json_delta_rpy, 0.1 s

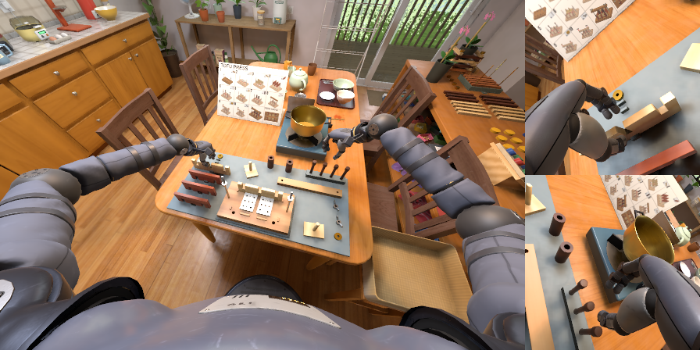R 638 -231 183, 0 0 -100, 82 57 0, 34, tips 15 22 125, 24 71 125, 6 71 126, -10 40 66, -21 39 59. L 635 296 88, 1 0 -100, -98 18 -1, 33, tips 15 -23 124, 24 -71 126, 7 -70 125, -10 -40 66, -21 -39 59. Base. Camera 123 6 700, 59 5 -81, 8 -100 0

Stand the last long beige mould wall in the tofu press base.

{"left": {"position": {"x": 0.0, "y": 0.1, "z": -11.1}, "rotation": {"roll": 0.0, "pitch": 0.3, "yaw": 0.0}, "grip": 0.27, "thumb": {"thumb_x": 0.1, "thumb_y": -2.1, "thumb_z": 0.0}, "index": {"index_x": 0.0, "index_y": 2.5, "index_z": 0.0}, "middle": {"middle_x": 0.0, "middle_y": 2.5, "middle_z": 0.0}}}
